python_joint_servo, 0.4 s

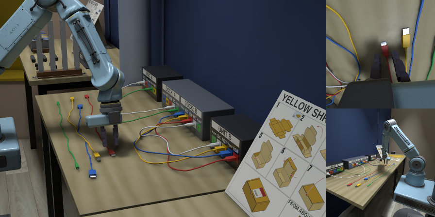R joints 6 37 -34 115 9 29 35, 453 -285 39, 0 -26 -96, -100 -1 0, 23. Torso joints 407. Base. Camera 125 -1620 608, 32 89 -32, 94 -34 0
arm.servo_j([0.103, 0.652, -0.587, 2.007, 0.158, 0.501, 0.619])
arm.gripper.move(0.023)
torso.move(0.407)
base.move(0.000, 0.000, 0.000)

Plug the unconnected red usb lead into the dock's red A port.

arm.servo_j([0.143, 0.690, -0.535, 2.021, 0.198, 0.424, 0.602])
